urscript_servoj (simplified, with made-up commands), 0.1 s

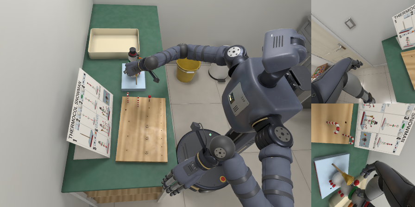R joints 55 41 -47 101 -161 102 167, 595 -356 198, 2 -81 -59, 89 28 -37, 38, tips 15 20 124, 23 73 125, 6 73 125, -10 41 66, -22 39 60. L joints 96 69 -65 124 72 -104 70, 462 315 349, 0 0 -100, -92 -38 0, 96, tips 15 12 123, 21 -106 124, 4 -106 125, -13 -107 122, -28 -104 102. Torso joints 692. Base. Camera 619 469 1090, -12 -53 -84, -99 11 7
right: servoj([0.9608, 0.7190, -0.8157, 1.7680, -2.8098, 1.7877, 2.9094])
right: rq_move(154)
right: set_thumb([0.015, 0.020, 0.124])
right: set_index([0.023, 0.073, 0.125])
right: set_middle([0.006, 0.073, 0.125])
right: set_ring([-0.010, 0.041, 0.066])
right: set_little([-0.022, 0.039, 0.060])
left: servoj([1.6708, 1.1990, -1.1280, 2.1715, 1.2642, -1.8238, 1.2230])
left: rq_move(0)
left: set_thumb([0.015, 0.012, 0.123])
left: set_index([0.021, -0.106, 0.124])
left: set_middle([0.004, -0.106, 0.125])
left: set_ring([-0.013, -0.107, 0.122])
left: set_little([-0.028, -0.104, 0.102])
set_torso([0.692])
set_base([0.000, 0.000, 0.0000])

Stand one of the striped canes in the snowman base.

right: servoj([0.9968, 0.6746, -0.8240, 1.7714, -2.8164, 1.8456, 2.9114])
right: set_ring([-0.010, 0.041, 0.065])
right: set_little([-0.021, 0.039, 0.060])
left: servoj([1.6715, 1.1976, -1.1279, 2.1721, 1.2645, -1.8252, 1.2244])
